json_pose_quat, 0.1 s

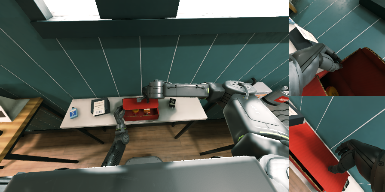R 470 -37 1009, 0 0 -100, 97 24 0, 46, tips 13 10 105, 18 68 105, 3 68 105, -10 69 102, -23 70 92. L 466 116 920, 84 -51 18, -50 -86 -11, 3, tips 13 -30 105, 17 -45 105, 3 -46 106, -11 -44 102, -23 -48 92. Base. Head -4 53. Camera 127 -5 1492, 60 -4 -80, -6 -100 0
{"right": {"position": [0.470, -0.037, 1.009], "rotation": [0.000, 0.616, 0.788, -0.002], "gripper": 0.046, "thumb": [0.013, 0.010, 0.105], "index": [0.018, 0.068, 0.105], "middle": [0.003, 0.068, 0.105], "ring": [-0.010, 0.069, 0.102], "little": [-0.023, 0.070, 0.092]}, "left": {"position": [0.466, 0.116, 0.920], "rotation": [0.165, 0.608, -0.207, 0.749], "gripper": 0.003, "thumb": [0.013, -0.030, 0.105], "index": [0.017, -0.045, 0.105], "middle": [0.003, -0.046, 0.106], "ring": [-0.011, -0.044, 0.102], "little": [-0.023, -0.048, 0.092]}, "base": [0.000, 0.000, 0.000], "head": [-0.063, 0.930]}

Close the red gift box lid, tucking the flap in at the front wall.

{"right": {"position": [0.469, -0.037, 0.993], "rotation": [0.006, 0.616, 0.788, 0.007], "ring": [-0.011, 0.069, 0.102]}, "left": {"rotation": [0.168, 0.607, -0.209, 0.748], "gripper": 0.000, "thumb": [0.012, -0.043, 0.101], "index": [0.017, -0.042, 0.104], "middle": [0.004, -0.037, 0.101], "ring": [-0.010, -0.041, 0.101]}, "head": [-0.064, 0.927]}
